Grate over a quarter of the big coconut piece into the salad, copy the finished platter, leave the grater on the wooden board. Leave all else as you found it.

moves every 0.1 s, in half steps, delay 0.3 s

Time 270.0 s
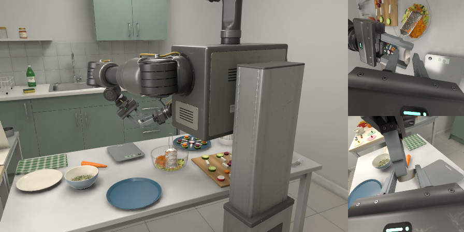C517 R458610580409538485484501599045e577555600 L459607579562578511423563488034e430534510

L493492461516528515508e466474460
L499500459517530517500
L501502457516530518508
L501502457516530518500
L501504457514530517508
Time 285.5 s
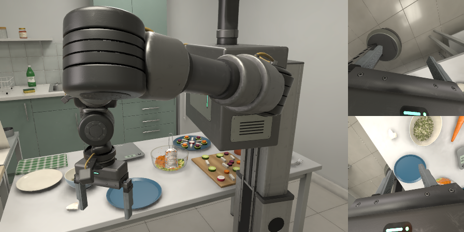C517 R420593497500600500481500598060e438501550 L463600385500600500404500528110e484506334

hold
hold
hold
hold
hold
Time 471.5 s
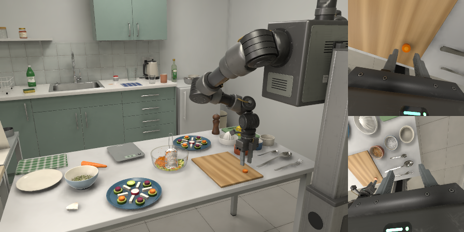C517 R650576626500600500593500537060e706484617 L590651547500600500584500554038e533559547

L499524498500500500496
hold
L501500502502500499496
hold
L499500498500500500496
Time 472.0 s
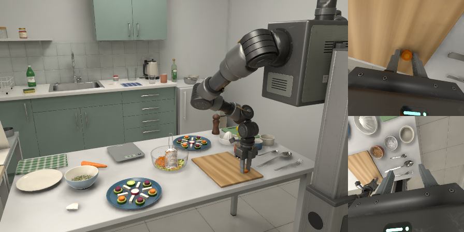C517 R650576626500600500593500537060e706484617 L590662547500600500584500554030e535565543

hold
L500500500500500500496
hold
hold
hold
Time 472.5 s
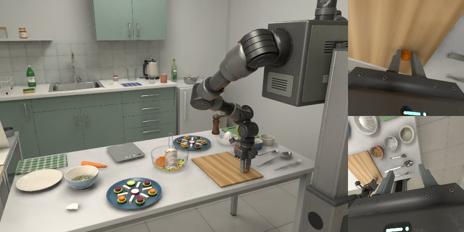C517 R650576626500600500593500537060e706484617 L590662547500600500584500554025e534565543

hold
L489470496
L471442493
L438446489
L411466481
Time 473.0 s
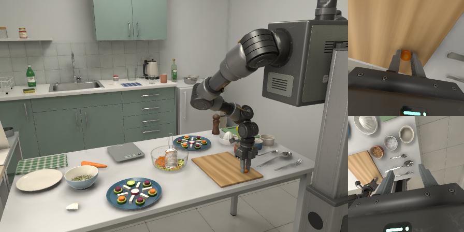C517 R650576626500600500593500537060e706484617 L590662547500600500584500554025e534565543

L395478479e406458454
L391482480
L393486478
L393490478
L395492479
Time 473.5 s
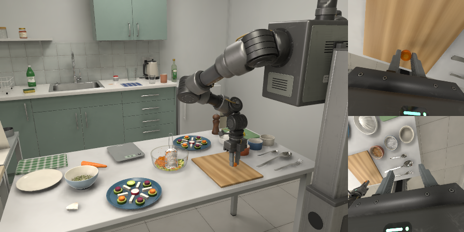C517 R650576626500600500593500537060e706484617 L572651543500600500584500554025e517555537

L394492480
L391494480e442460423
L394496480e452460428
L393496478
L393498478
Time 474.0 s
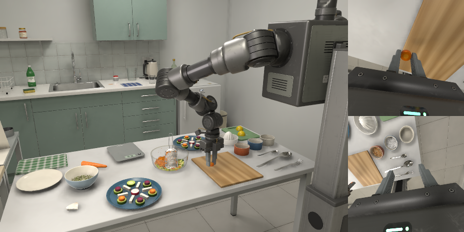C517 R650576626500600500593500537060e706484617 L543648538500600500584500554025e495545517

L393498478
L393498478
L394500480
L394502480e489480465
L394504480
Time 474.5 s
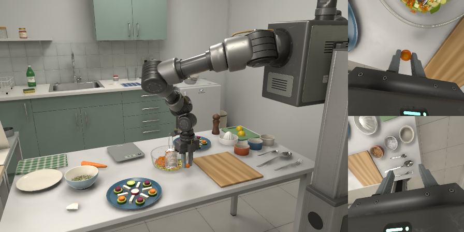C517 R650576626500600500593500537060e706484617 L514647532500600500584500554025e484536497

L394504480
L393506478
L393508478
L394512480
L397514480
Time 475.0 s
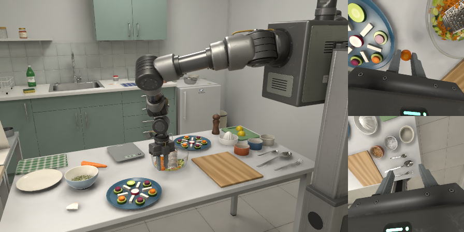C517 R650576626500600500593500537060e706484617 L486648527500600500584500554025e481531487

L409514483
L423512487
L455506491
L485502497
hold
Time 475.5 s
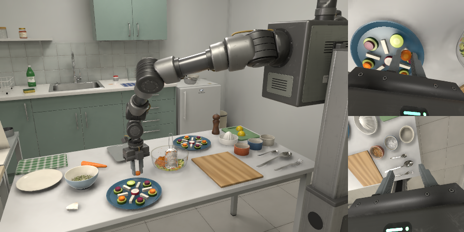C517 R650576626500600500593500537060e706484617 L460651522501600500584499554025e482534488

hold
hold
hold
hold
hold
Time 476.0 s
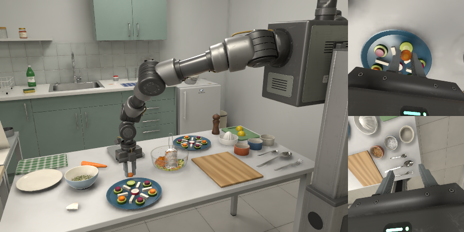C517 R650576626500600500593500537060e706484617 L452652521500600500584500554025e483537490

L502518499
L502538499
L502544499
L498536501500500500510
L500520500
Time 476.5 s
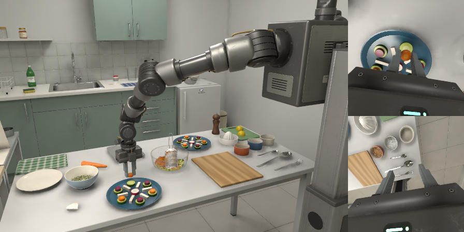C517 R650576626500600500593500537060e706484617 L452653521500600500584500554025e484538491

hold
hold
hold
hold
hold
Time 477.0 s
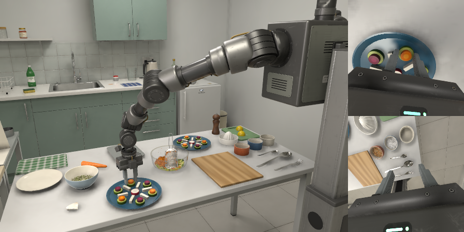C517 R650576626500600500593500537060e706484617 L452661521501600500584500554035e487545495

hold
hold
hold
hold
hold
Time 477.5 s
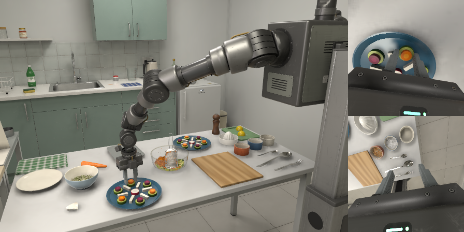C517 R650576626500600500593500537060e706484617 L452661521500600500584500554035e487545494

hold
hold
hold
hold
hold
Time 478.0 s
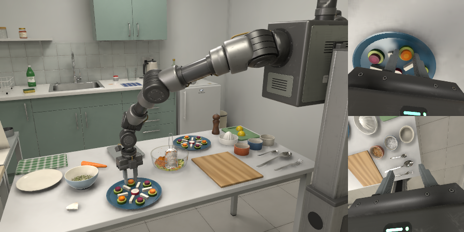C517 R650576626500600500593500537060e706484617 L452661520500600500584500554035e487545494

hold
hold
hold
hold
hold
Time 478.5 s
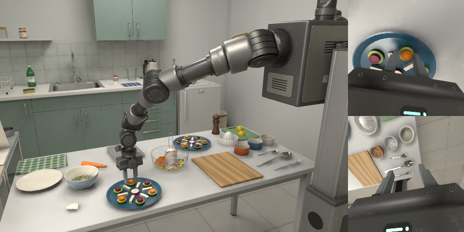C517 R650576626500600500593500537060e706484617 L452661520500600500584500554035e487545494

hold
hold
hold
hold
hold
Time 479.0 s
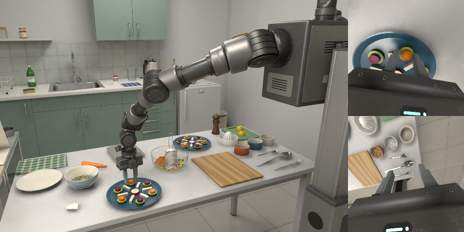C517 R650576626500600500593500537060e706484617 L452661520500600500584500554035e487545494

hold
hold
hold
hold
hold
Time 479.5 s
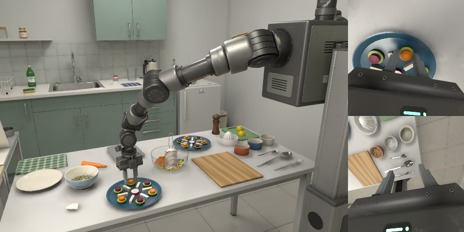C517 R650576626500600500593500537060e706484617 L452661520500600500584500554035e487545494

hold
hold
hold
hold
hold
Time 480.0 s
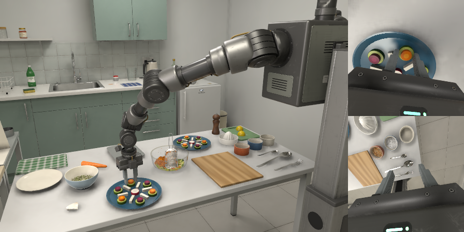C517 R650576626500600500593500537060e706484617 L452661520500600500584500554035e487545494

hold
hold
hold
hold
hold
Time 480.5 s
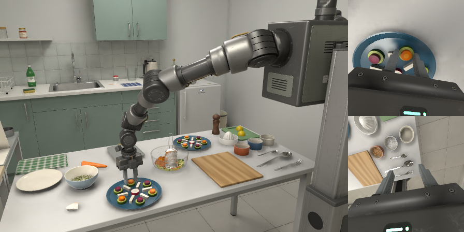C517 R650576626500600500593500537060e706484617 L452661520500600500584500554035e487545494

hold
hold
hold
hold
hold
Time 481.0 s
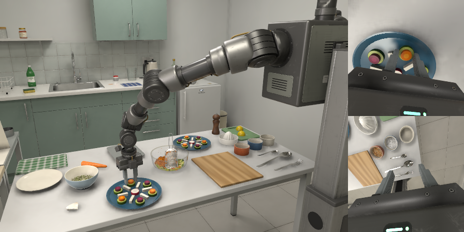C517 R650576626500600500593500537060e706484617 L452661520500600500584500554035e487545494

L502466506
L507432515501502502503
L522422539506508500500e475428479
L539432561508514501500
L548440578510516499500
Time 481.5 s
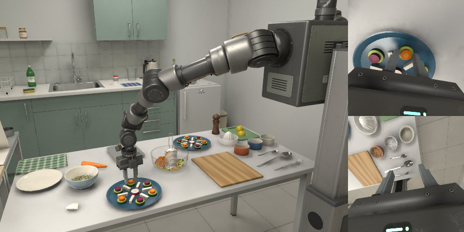C517 R650576626500600500593500537060e706484617 L452659521500600500584500554035e485542493

L550446586510518499500
L551452588511518501500
L552458589513518502504
L552466589513518502500
L554470591511518504500
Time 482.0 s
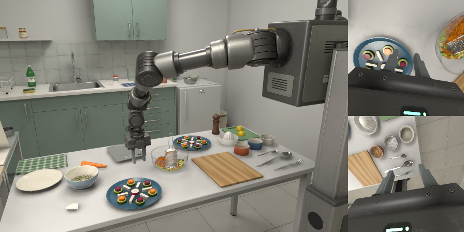C517 R650576626500600500593500537060e706484617 L462641537500600508590497543038e481528491

L556474594511518504500
L556478594513518502504
L557484596513518502500e517498554
L556490594512518505500e522500566
L556500597512518505500
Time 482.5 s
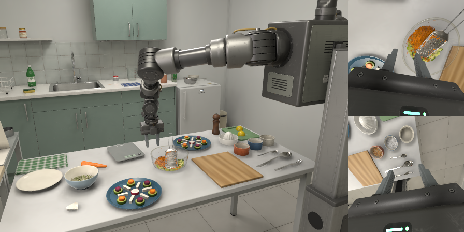C517 R650575626500600500593500537060e706484617 L476631562499598519596496527042e483524500

L555508592512516505500
L549512582512516505500
L539510567510514505500
L522506539
L508502512503502500500
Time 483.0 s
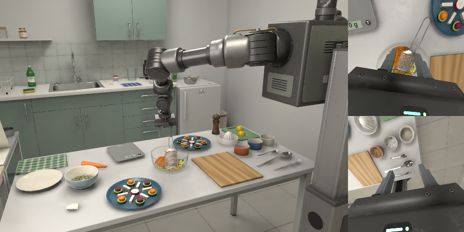C517 R650576626500600500593500537060e706484617 L492630587499596530599498510046e489526517

hold
hold
hold
hold
hold
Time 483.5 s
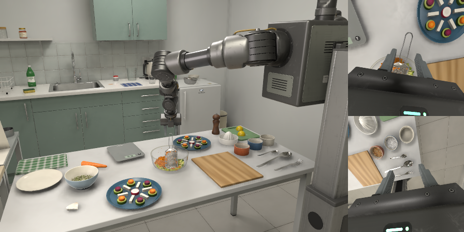C517 R650576626500600500593500537060e706484617 L497632597499594534600500504046e493529523

hold
hold
hold
L499522508
L499546517
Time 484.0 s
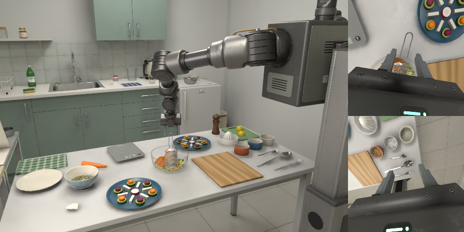C517 R650576626500600500593500537060e706484617 L497632597499594534600499504046e493529523

L500552518500502500500
L499542517
L499524508
hold
hold
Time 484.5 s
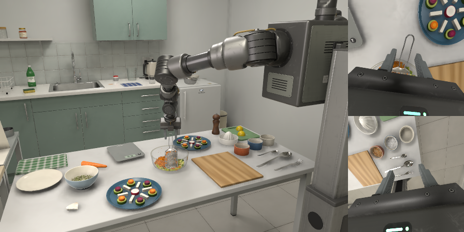C517 R650576626500600500593500537060e706484617 L497639599500594534600499503046e497534527

L500498500500500500460
L501500502500500500460
L501500502500500500460
hold
L499498498500500500469
